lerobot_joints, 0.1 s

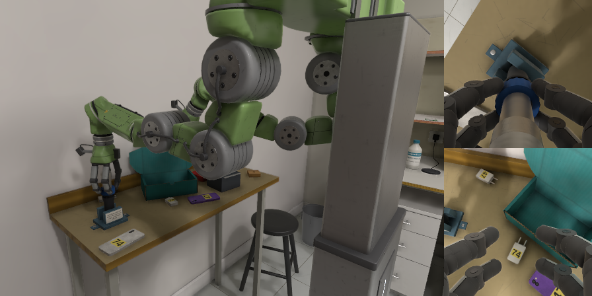R joints -24 -30 96 55 29 -106 131, 554 -14 244, 55 15 -82, 26 -97 0, 35, tips 18 -26 147, 18 25 147, -18 26 147, -18 -25 146. L joints 3 15 69 16 43 -124 168, 606 226 126, 1 0 -100, 61 -79 0, 26, tips 18 20 147, 18 -22 147, -18 -22 147, -18 21 147. Torso joints 735. Base. Camera -245 622 492, 64 -73 -25, -75 -66 2
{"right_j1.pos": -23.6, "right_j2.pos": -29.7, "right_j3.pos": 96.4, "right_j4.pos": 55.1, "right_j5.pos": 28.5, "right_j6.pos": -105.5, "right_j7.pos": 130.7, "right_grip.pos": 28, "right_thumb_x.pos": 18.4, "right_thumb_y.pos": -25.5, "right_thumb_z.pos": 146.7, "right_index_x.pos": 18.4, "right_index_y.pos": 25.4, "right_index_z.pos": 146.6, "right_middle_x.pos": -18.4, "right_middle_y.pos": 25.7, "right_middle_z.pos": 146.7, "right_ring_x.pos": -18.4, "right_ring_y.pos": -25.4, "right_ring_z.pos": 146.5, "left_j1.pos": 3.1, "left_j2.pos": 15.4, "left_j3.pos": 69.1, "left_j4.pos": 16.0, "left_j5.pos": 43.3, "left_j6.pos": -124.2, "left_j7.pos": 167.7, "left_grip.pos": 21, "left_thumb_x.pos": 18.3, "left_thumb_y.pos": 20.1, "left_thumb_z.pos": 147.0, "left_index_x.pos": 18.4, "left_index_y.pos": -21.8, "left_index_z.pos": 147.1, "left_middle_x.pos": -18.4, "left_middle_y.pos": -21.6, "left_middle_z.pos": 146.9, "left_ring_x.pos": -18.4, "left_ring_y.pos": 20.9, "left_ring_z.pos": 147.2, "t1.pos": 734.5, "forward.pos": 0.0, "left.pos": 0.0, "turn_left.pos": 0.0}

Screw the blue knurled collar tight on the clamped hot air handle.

{"right_j1.pos": -23.6, "right_j2.pos": -29.7, "right_j3.pos": 96.4, "right_j4.pos": 55.0, "right_j5.pos": 28.5, "right_j6.pos": -105.5, "right_j7.pos": 130.7, "right_grip.pos": 27, "right_thumb_x.pos": 18.4, "right_thumb_y.pos": -25.1, "right_thumb_z.pos": 146.7, "right_index_x.pos": 18.4, "right_index_y.pos": 25.9, "right_index_z.pos": 146.5, "right_middle_x.pos": -18.4, "right_middle_y.pos": 25.6, "right_middle_z.pos": 146.8, "right_ring_x.pos": -18.4, "right_ring_y.pos": -25.5, "right_ring_z.pos": 145.7, "left_j1.pos": 3.1, "left_j2.pos": 15.3, "left_j3.pos": 68.5, "left_j4.pos": 16.9, "left_j5.pos": 43.7, "left_j6.pos": -124.7, "left_j7.pos": 161.5, "left_grip.pos": 5, "left_thumb_x.pos": 18.3, "left_thumb_y.pos": 1.1, "left_thumb_z.pos": 138.0, "left_index_x.pos": 18.4, "left_index_y.pos": 7.2, "left_index_z.pos": 133.1, "left_middle_x.pos": -18.4, "left_middle_y.pos": 6.4, "left_middle_z.pos": 133.9, "left_ring_x.pos": -18.4, "left_ring_y.pos": -8.1, "left_ring_z.pos": 133.2, "t1.pos": 734.4, "forward.pos": 0.1, "left.pos": 0.1, "turn_left.pos": 0.0}
